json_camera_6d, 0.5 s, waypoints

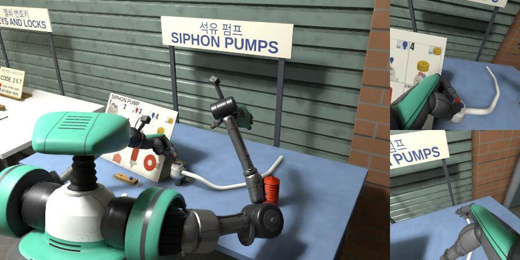R 115 -26 1247, -29 37 88, 90 -22 38, 96, tips 15 -12 123, 21 106 124, 4 106 125, -13 107 122, -28 104 102. L -77 95 1334, 70 70 14, -26 43 -86, 2, tips 15 -34 124, 16 -58 125, 7 -44 68, -10 -42 60, -21 -40 54. Base. Camera 786, -4 -90 -44
{"right": {"position": [0.115, -0.026, 1.247], "rotation": [-0.335, -0.902, 0.271, 0.898, -0.218, 0.383], "gripper": 0.096, "thumb": [0.015, -0.012, 0.123], "index": [0.021, 0.106, 0.124], "middle": [0.004, 0.106, 0.125], "ring": [-0.013, 0.107, 0.122], "little": [-0.028, 0.104, 0.102]}, "left": {"position": [-0.077, 0.095, 1.334], "rotation": [0.664, -0.571, -0.483, -0.255, 0.433, -0.864], "gripper": 0.002, "thumb": [0.015, -0.034, 0.124], "index": [0.016, -0.058, 0.125], "middle": [0.007, -0.044, 0.068], "ring": [-0.010, -0.042, 0.060], "little": [-0.021, -0.040, 0.054]}, "base": [0.000, 0.000, 0.000]}

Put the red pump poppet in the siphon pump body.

{"right": {"position": [0.115, -0.026, 1.247], "rotation": [-0.335, -0.902, 0.271, 0.897, -0.219, 0.383], "gripper": 0.096, "thumb": [0.015, -0.012, 0.123], "index": [0.021, 0.106, 0.124], "middle": [0.004, 0.106, 0.125], "ring": [-0.013, 0.107, 0.122], "little": [-0.028, 0.104, 0.102]}, "left": {"position": [-0.077, 0.107, 1.340], "rotation": [0.662, -0.572, -0.484, -0.255, 0.435, -0.864], "gripper": 0.000, "thumb": [0.015, -0.038, 0.123], "index": [0.016, -0.055, 0.124], "middle": [0.006, -0.044, 0.067], "ring": [-0.010, -0.042, 0.060], "little": [-0.021, -0.040, 0.054]}, "base": [0.000, 0.000, 0.000]}
